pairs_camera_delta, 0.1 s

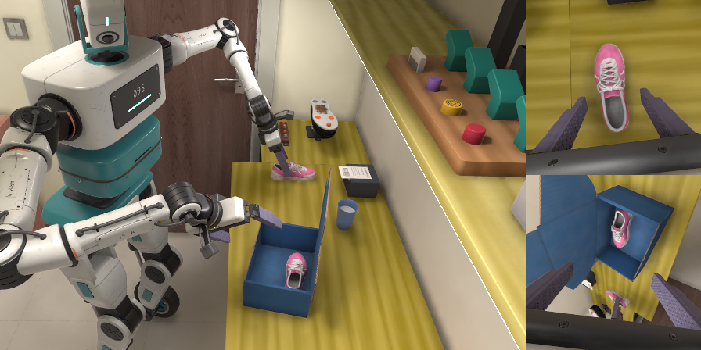R -28 130 1034, 48 31 82, -87 28 40, 128. L 83 -37 1597, 36 72 59, 10 60 -79, 87. Base. Camera 974, 6 -80 -60

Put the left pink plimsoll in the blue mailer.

R: position x=+0 y=+0 z=+0 | L: position x=+9 y=+17 z=+14 rotation rx=-0.1 ry=+0.1 rz=-0.1 grip=-40 | base forward=+0 left=+0 turn_left=+0.0
